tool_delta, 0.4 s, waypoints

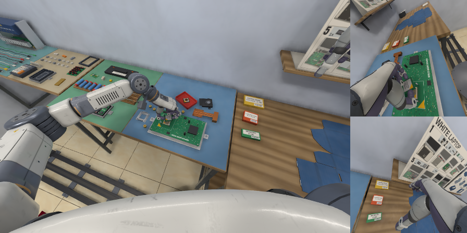R 416 199 325, 0 100 0, 73 0 68, 96, tips 15 -12 123, 21 106 124, 4 106 125, -13 107 122, -28 104 102. L -29 502 350, 2 99 -14, -100 1 -8, 19, tips 17 -22 107, 17 -68 108, 6 -44 69, -10 -41 61, -21 -40 55. Base. Head -5 54. Camera 566, 0 81 59, 100 0 0

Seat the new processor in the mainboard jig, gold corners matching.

R500500500 L491511506494501548498t499500499i500503499m500500501r500500500l500500500 B500500500
